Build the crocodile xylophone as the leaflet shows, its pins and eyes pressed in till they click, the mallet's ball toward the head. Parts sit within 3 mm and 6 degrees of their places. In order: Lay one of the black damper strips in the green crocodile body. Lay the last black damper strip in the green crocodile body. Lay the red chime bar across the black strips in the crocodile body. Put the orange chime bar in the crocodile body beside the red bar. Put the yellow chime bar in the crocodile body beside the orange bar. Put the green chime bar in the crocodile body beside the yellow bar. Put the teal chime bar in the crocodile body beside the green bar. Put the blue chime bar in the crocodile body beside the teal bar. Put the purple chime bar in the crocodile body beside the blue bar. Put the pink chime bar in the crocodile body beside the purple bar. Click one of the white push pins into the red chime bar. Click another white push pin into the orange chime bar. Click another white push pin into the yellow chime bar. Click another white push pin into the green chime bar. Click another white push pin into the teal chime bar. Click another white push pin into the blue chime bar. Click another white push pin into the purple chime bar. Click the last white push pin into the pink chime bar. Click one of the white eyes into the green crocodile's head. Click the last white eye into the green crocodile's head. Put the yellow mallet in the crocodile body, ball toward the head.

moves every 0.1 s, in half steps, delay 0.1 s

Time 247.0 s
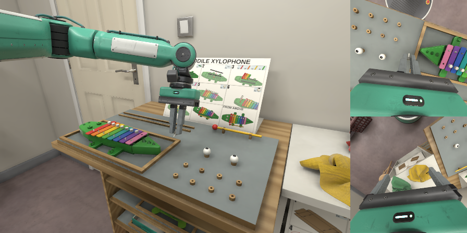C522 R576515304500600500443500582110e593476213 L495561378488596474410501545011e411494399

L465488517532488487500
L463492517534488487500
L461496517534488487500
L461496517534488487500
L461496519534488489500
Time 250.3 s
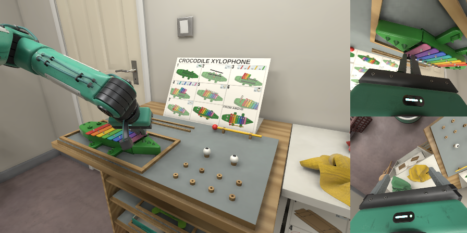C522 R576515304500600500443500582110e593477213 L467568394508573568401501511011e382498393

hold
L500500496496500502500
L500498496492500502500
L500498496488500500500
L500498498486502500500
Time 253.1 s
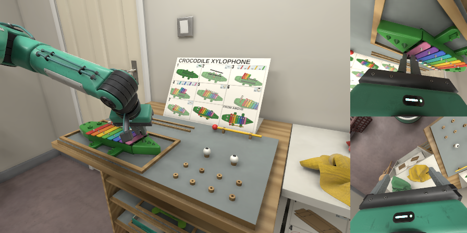C522 R576515304500600500443500582110e592477213 L467568394507580560401501511011e379497393

hold
L500500494
hold
hold
hold
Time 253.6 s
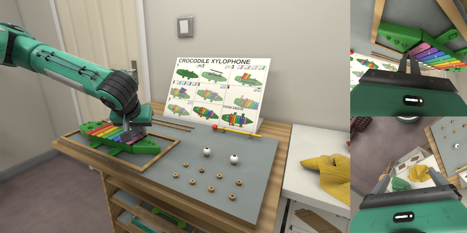C522 R576515304500600500443500582110e593477213 L467568394507580560401501511011e380497393

hold
hold
L500498496498500500510
L500498496498500500507
hold
hold
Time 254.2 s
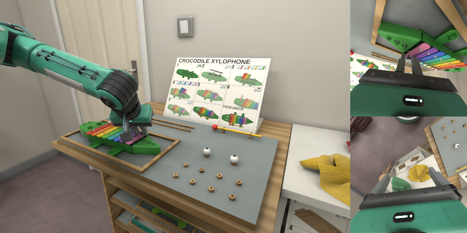C522 R576515304500600500443500582110e592477213 L468568394507580559401501511018e380497393

L498496498
L498488498
L500478498
L500472498
L500472498498500500500
L498478496488500502500
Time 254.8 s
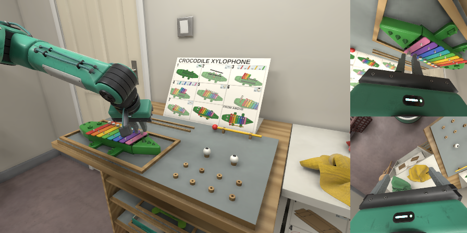C522 R576515304500600500443500582110e592477213 L467564394507580559401501511018e379496392

L498484494476500503506
L500488494466500503500
L500488496464500503500
L500490500466500503500
L500494502466500503500
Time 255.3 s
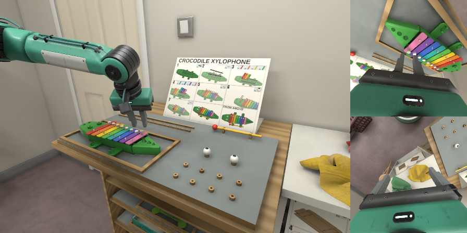C522 R576515304500600500443500582110e592477213 L467560393505593537401500511024e374494391

L500498504466500503500
Re500502502 L500500504466500503500e504492502
L498506502466500503500
L500508500468500503500
L500506498480500503500
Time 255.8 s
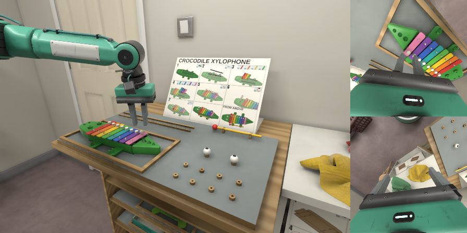C522 R576515304500600500443500582110e592477213 L467561394501600507401501511024e373493390

hold
hold
L500496496500500500500
hold
hold
L500498498500500500476
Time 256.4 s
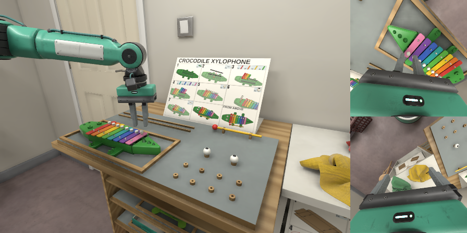C522 R576515304500600500443500582110e592477213 L467562394500600501401500511024e374493391

L500500496
L500512496
L500522496
L498522498
L498514498
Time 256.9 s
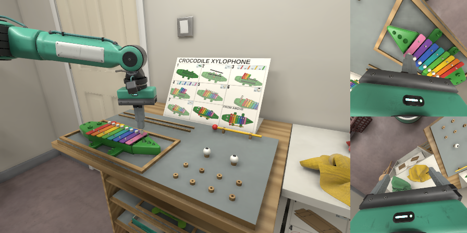C522 R576515304500600500443500582110e592477213 L468564394500600500401500511000e375493391

L498512498
L498514496
L498520496
L498522496
hold
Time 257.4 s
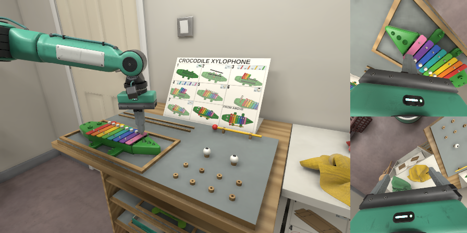C522 R576515304500600500443500582110e593477213 L467567394501600501401501511000e375494391

L496514496
hold
hold
hold
L496506496
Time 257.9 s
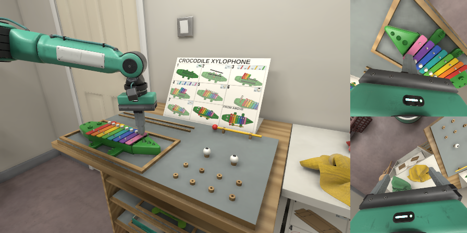C522 R576515304500600500443500582110e592477213 L467568394501600501401501511000e375494391

L498498496
L502488494498508500500
L510480492498516500532
L522480487500526500500
L532488485500534500500
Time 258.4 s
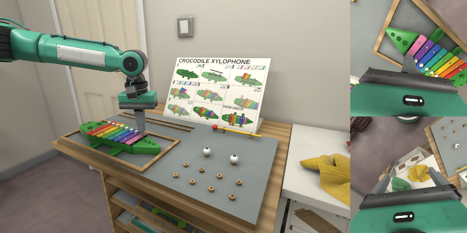C522 R576515304500600500443500582110e593477213 L468566394500600500401500517000e375494391

L536494485500538500500e543492515
L536498485500538500500e545492515
L535498483502538500500e545496515
L535498483502538500500e542498513
L535496483500538500500
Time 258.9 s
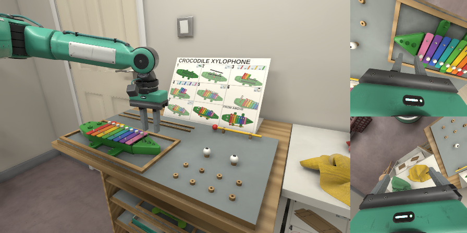C522 R576515304500600500443500582110e593477213 L477565390500600500412500548032e385493394

L535498483500538500500
L533498483500538500500
L533498483500538500500
L535498483500538500500
L535498483500538500500
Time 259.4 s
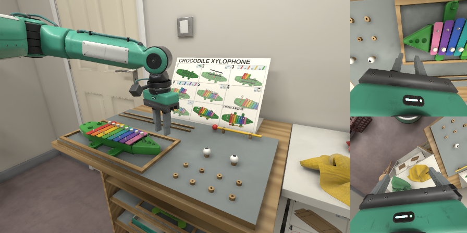C522 R576515304500600500443500582110e592477213 L486565386500600500434500575032e395492397

L535498483500538500500e544494507
L536498485500538498500
L536498485502538498500
L533498483502538500500
L533498483500538500500
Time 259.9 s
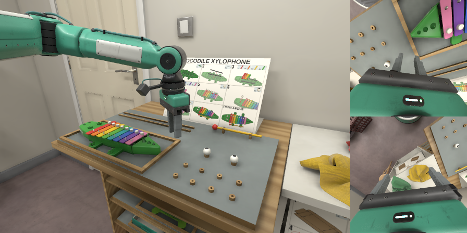C522 R576515304500600500443500582110e592477213 L496565382500600500464500593032e405492398

L534498485500538500500
L536498485500538500500
L535498483500538500500
L533498483500538500500e546494498
L533500483500538500500
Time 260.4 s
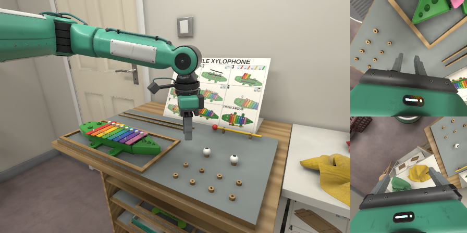C522 R576515304500600500443500582110e592477213 L505565378500600500499500600032e415492399

L536500485502538500500
L536502485502538498500
L532508485500538498500
L530514485500538500500
L522520489500538500500
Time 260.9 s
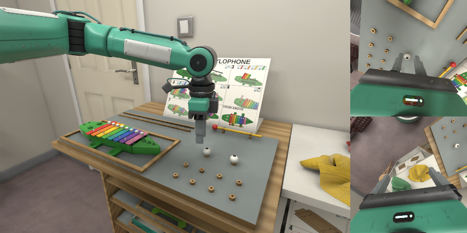C522 R576515304500600500443500582110e592478213 L515566374500600500533500594032e425492398

L514522492500534500500
L506514496500522500500
hold
hold
hold
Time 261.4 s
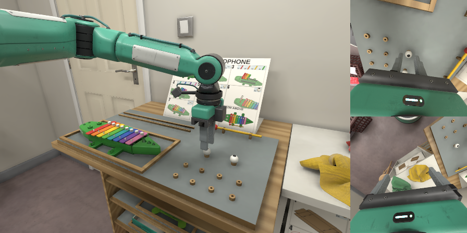C522 R576515304500600500443500582110e592478213 L518570372500600500555500584032e430494397

Re502494500 L498506498e506498502
L500516498500500498500
L500522498
L498522498
L498514500
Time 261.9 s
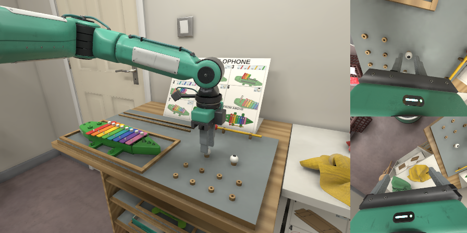C522 R576515304500600500443500582110e593477213 L518573372501600500555500584032e430495397

L498508500
hold
hold
L498498498502500500468
hold
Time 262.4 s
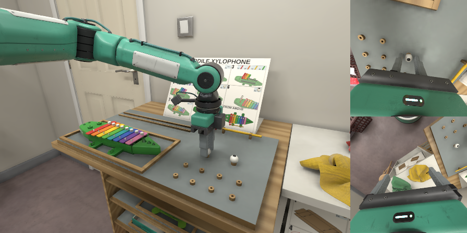C522 R576515304500600500443500582110e593477213 L518576372501600500555500584032e431496397

hold
L500498498
hold
hold
L498484498
L496466500
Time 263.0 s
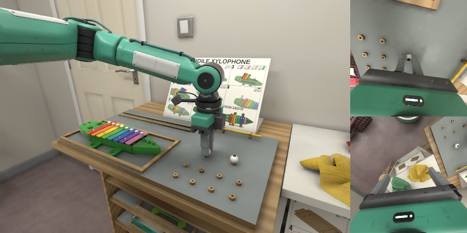C522 R576515304500600500443500582110e593477213 L518575372501600501555499584019e431496397

L484446505
L466434511
L437442522e432472506
L413460531e410480503
L397480537e396492499
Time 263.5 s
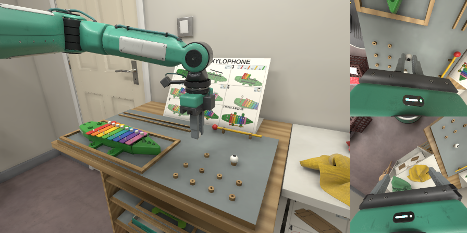C522 R576515304500600500443500582110e593476213 L509562376501600501555499584019e421491398

L395492540e394500494
L395496542
L397502537
L397498537
L397498537
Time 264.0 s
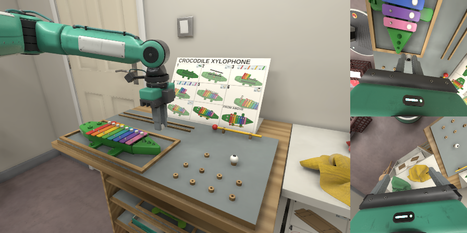C522 R576515304500600500443500582110e592477213 L482561387501600501555499584019e392490396

L395498540
L397498537
L397498537
L397498539
L397498539
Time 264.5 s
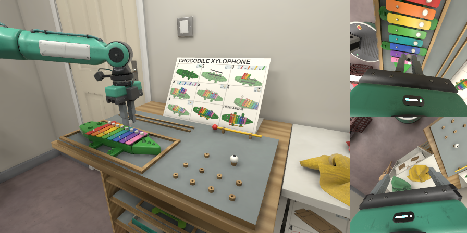C522 R576515304500600500443500582110e593477213 L455561399501600501555499584019e364493386

L397498537
L397498537
L397498539
L403500537e452510450
L411502533e463512457
